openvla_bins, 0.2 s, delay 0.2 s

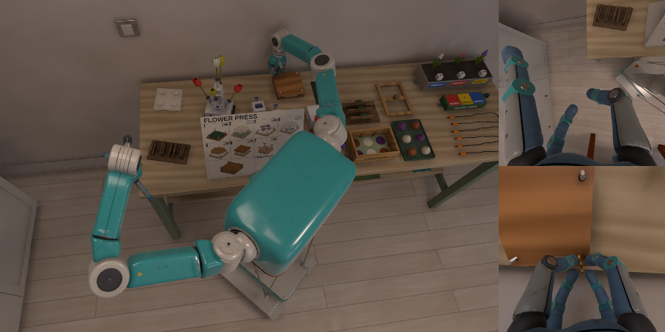R 133 -473 1723, -4 46 89, -83 -51 23, 20, tips 0 -17 123, 16 0 123, 0 17 123, -17 0 123. L -376 34 1062, -29 23 93, 64 -67 37, 24, tips 0 19 123, 94 0 110, 0 -18 123, -96 0 108. Base. Camera 1390, 4 -45 -89

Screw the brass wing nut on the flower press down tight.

128 128 129 125 165 197 40 128 128 128 128 128 128 128 128 128 128 128 128 128 128 128 128 128 128 48 128 128 128 128 128 128 128 128 128 128 128 128 128 128 128
